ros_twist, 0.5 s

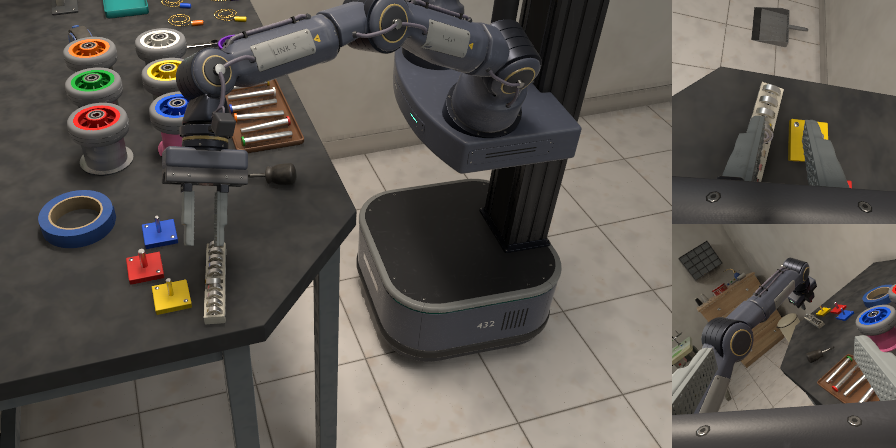R 394 -41 301, 39 92 -7, 82 -38 -42, 110. L 668 578 92, 16 66 -73, 97 2 23, 30. Camera 675 1348 772, -18 -73 -66, -97 24 1

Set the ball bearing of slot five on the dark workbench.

right_twist: {linear: {x: 0.000, y: 0.001, z: 0.000}, angular: {x: 0.00, y: 0.00, z: 0.00}}
right_gripper: {position: 0.110}
left_twist: {linear: {x: -0.006, y: 0.021, z: -0.055}, angular: {x: 0.12, y: 0.38, z: -0.23}}
left_gripper: {position: 0.030}
